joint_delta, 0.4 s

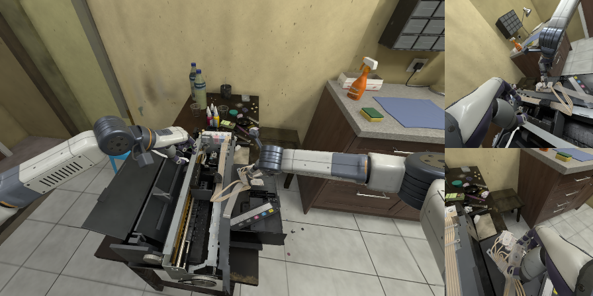R joints 77 35 -100 97 -139 71 -39, 620 -132 886, 25 41 -87, 57 -79 -21, 34, tips 16 13 124, 15 80 126, 6 45 63, -10 42 56, -22 42 51. L joints 58 54 -58 115 72 -48 6, 542 113 1040, 18 -25 -95, -62 73 -31, 17, tips 15 -24 124, 15 -69 125, 6 -43 74, -10 -40 66, -21 -39 60. Torso joints 733. Base. Camera 133 1 1450, 74 1 -68, 1 -100 0

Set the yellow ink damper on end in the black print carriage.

R488579499538429321436485t500521496i502479496m500500500r499501500l500500500 L510377486372638553240500t500500500i500500500m500500500r500500500l500500500 B500500500
